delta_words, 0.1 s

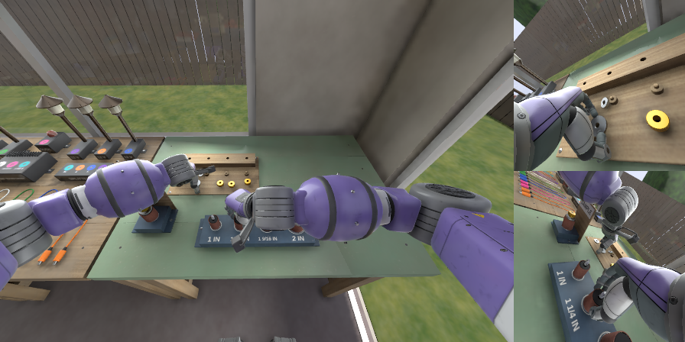R -49 459 226, -1 100 1, -64 -1 77, 30, tips 14 24 124, 24 69 125, 6 69 125, -10 43 56. L -235 526 403, 0 100 0, 42 0 -91, 19, tips 17 -23 106, 17 -70 107, 6 -44 64, -10 -42 57. Base. Head 0 48. Camera 528, 0 74 67, 100 0 0

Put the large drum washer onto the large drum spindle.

R right 0 tipaway 0 open 2t500499500i500502500m500501500r500500500 L down 2 near 1 tipaway 0 close 15t500496499i501505499m500499499r500499498 B500500500
